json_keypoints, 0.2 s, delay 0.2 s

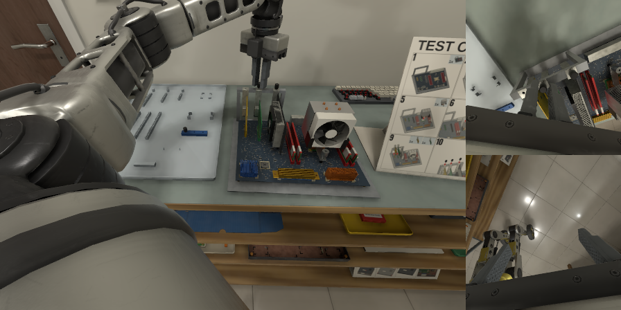R 334 -439 272, 0 0 -100, 0 -100 0, 110. L 517 391 138, 0 0 -100, 7 -100 0, 17. Base. Head 46 45. Camera 96 59 374, 49 51 -70, 72 -69 0
{"right": {"points": [333.6, -438.8, 392.2, 333.6, -373.8, 272.1, 333.6, -503.8, 272.2]}, "left": {"points": [517.0, 391.4, 257.6, 517.9, 372.7, 137.6, 515.2, 409.2, 137.5]}, "base": [0.0, 0.0, 0.000], "head": [0.809, 0.779]}

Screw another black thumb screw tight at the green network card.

{"right": {"points": [333.3, -439.0, 391.9, 333.3, -374.0, 271.9, 333.3, -504.0, 271.9]}, "left": {"points": [516.3, 390.3, 257.4, 532.4, 381.8, 137.4, 500.4, 399.6, 137.4]}, "base": [0.0, -0.1, 0.000], "head": [0.807, 0.779]}
